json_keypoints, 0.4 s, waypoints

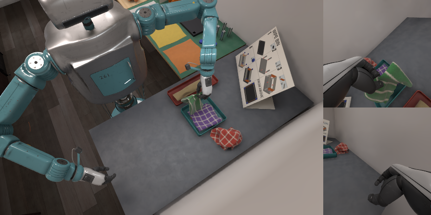R 498 -237 922, -9 42 -90, 92 38 9, 17, tips 15 24 124, 15 69 125, 7 43 74. L 396 338 971, -26 -9 -96, -96 15 24, 0, tips 16 -40 123, 20 -55 125, 5 -53 124. Base. Camera 719 -42 1781, -40 19 -90, 52 86 -5
{"right": {"points": [508.2, -287.6, 1030.2, 480.7, -244.0, 920.2, 514.8, -230.0, 923.5], "thumb": [15.0, 24.3, 124.2], "index": [15.4, 69.5, 125.3], "middle": [6.6, 43.1, 74.0]}, "left": {"points": [427.1, 348.0, 1086.3, 386.5, 339.2, 973.3, 405.7, 336.1, 968.4], "thumb": [15.5, -40.0, 123.2], "index": [20.3, -55.0, 124.7], "middle": [5.0, -53.3, 124.4]}, "base": [0.0, 0.0, 0.000]}

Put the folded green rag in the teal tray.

{"right": {"points": [508.4, -287.4, 1030.1, 481.0, -243.8, 920.1, 515.0, -229.9, 923.3], "thumb": [15.7, 23.7, 124.2], "index": [15.3, 69.6, 125.3]}, "left": {"points": [421.8, 343.2, 1070.6, 381.1, 334.3, 957.6, 400.3, 331.2, 952.8], "thumb": [17.7, -62.3, 113.1], "index": [20.3, -39.5, 117.9], "middle": [4.5, -47.8, 121.2]}, "base": [-0.1, 0.0, 0.000]}
